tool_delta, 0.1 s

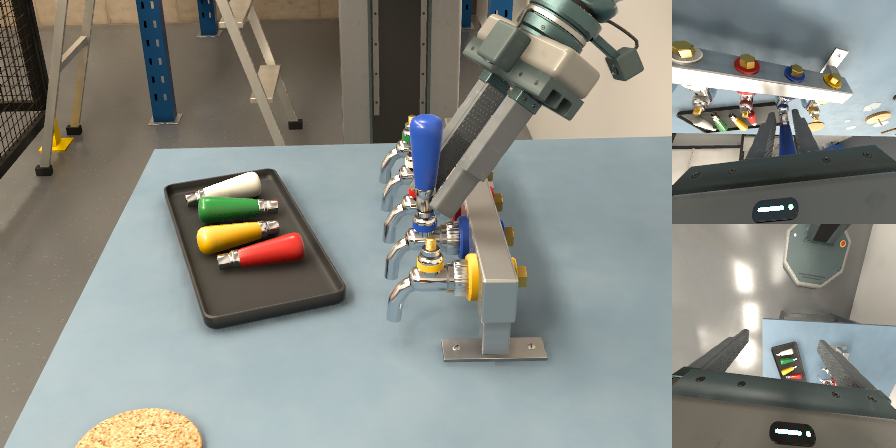R -163 110 1110, 0 100 0, 99 0 -11, 128. L 81 362 709, -59 77 -23, 37 0 -93, 30. Camera 471, -2 48 87, 100 4 0

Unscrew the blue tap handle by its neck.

R500500500 L498500499514499518477
